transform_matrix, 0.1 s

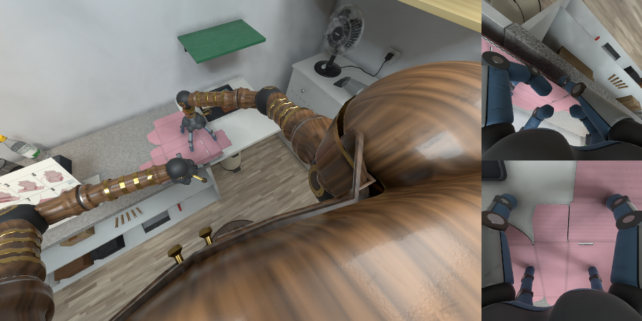R 768 -118 18, 0 0 -100, -72 70 0, 195, tips 0 -110 179, 110 0 179, -1 110 179, -110 -1 179. L 546 44 43, 40 0 -92, -91 12 -40, 19, tips 0 5 181, 34 0 132, 0 -34 132, -34 0 132. Base. Camera 91 -33 848, 41 -24 -88, -51 -86 0
right matrix: -0.698 -0.716 0.001 0.768 -0.716 0.698 -0.001 -0.118 0.000 -0.001 -1.000 0.018; gripper: 0.195; thumb: 0.000 -0.110 0.179; index: 0.110 0.000 0.179; middle: -0.001 0.110 0.179; ring: -0.110 -0.001 0.179
left matrix: -0.104 -0.910 0.401 0.546 -0.993 0.115 0.003 0.044 -0.049 -0.398 -0.916 0.043; gripper: 0.019; thumb: 0.000 0.005 0.181; index: 0.034 0.000 0.132; middle: 0.000 -0.034 0.132; ring: -0.034 0.000 0.132
base: 0.000 0.000 0.000

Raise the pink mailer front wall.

right matrix: -0.702 -0.712 0.017 0.767 -0.712 0.701 -0.022 -0.119 0.004 -0.027 -1.000 0.008; gripper: 0.185; index: 0.104 0.002 0.181; middle: -0.002 0.099 0.183; ring: -0.107 0.002 0.180
left matrix: -0.201 -0.908 0.367 0.572 -0.976 0.218 0.004 0.044 -0.084 -0.357 -0.930 0.060; gripper: 0.003; thumb: 0.000 -0.004 0.176
